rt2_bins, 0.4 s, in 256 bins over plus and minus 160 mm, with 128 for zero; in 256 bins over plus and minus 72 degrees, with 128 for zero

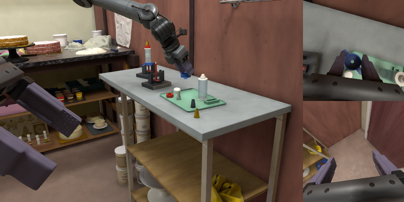R 168 -394 203, 72 -12 -68, -15 -99 2, 94. L 568 352 91, 53 21 -82, 37 -93 0, 41. Base. Camera 227 -653 330, 17 93 -33, 98 -20 -4

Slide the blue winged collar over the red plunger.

0 128 128 128 128 128 128 0 81 187 166 128 129 64 153 128 128 128
